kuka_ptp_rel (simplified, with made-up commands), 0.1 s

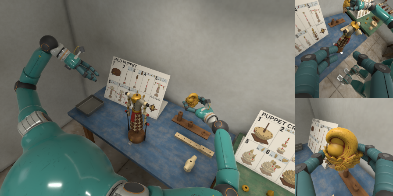R joints 76 65 -45 82 136 -29 29, 697 -145 256, 54 82 -20, 83 -55 0, 71, tips 0 -48 145, 12 35 147, -12 46 147. L joints 47 79 33 121 -60 91 -69, 390 255 403, 37 -67 -64, -67 -67 32, 33, tips 0 29 146, 12 -21 147, -12 -21 147. Torso joints 402. Base. Camera -80 -380 991, 60 41 -69, 60 -80 4

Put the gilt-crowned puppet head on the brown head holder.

R: PTP_REL {A1 -1.04, A2 -2.41, A3 1.01, A4 -3.55, A5 -0.39, A6 -0.04, A7 -2.16}
R: GRIP(56.6)
L: PTP_REL {A1 -0.76, A2 -3.74, A3 -0.21, A4 0.16, A5 -1.18, A6 -1.13, A7 -3.78}
L: GRIP(21.3)
L: SET_thumb({thumb_x 0.0, thumb_y -2.7, thumb_z -1.9})
L: SET_index({index_x 0.0, index_y 5.0, index_z -1.3})
L: SET_middle({middle_x 0.0, middle_y 5.0, middle_z -1.3})
